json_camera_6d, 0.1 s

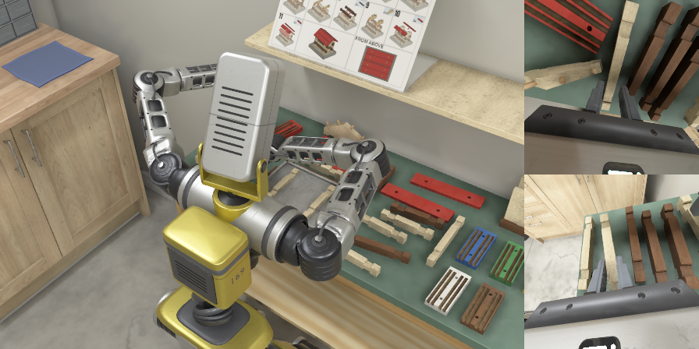R -96 -23 1750, -63 24 74, 52 -57 63, 18. L -62 -153 1898, 4 75 66, -58 56 -60, 28. Base. Camera 1198, -4 -75 -66
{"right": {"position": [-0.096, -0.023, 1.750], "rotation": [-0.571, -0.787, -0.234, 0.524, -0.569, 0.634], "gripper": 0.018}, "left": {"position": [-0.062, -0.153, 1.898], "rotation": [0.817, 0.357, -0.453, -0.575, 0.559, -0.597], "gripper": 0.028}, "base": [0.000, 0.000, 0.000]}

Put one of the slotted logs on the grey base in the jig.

{"right": {"position": [-0.055, -0.015, 1.719], "rotation": [-0.568, -0.796, -0.206, 0.547, -0.553, 0.629], "gripper": 0.000}, "left": {"position": [-0.062, -0.153, 1.898], "rotation": [0.817, 0.357, -0.453, -0.576, 0.559, -0.597], "gripper": 0.028}, "base": [0.000, 0.000, 0.000]}
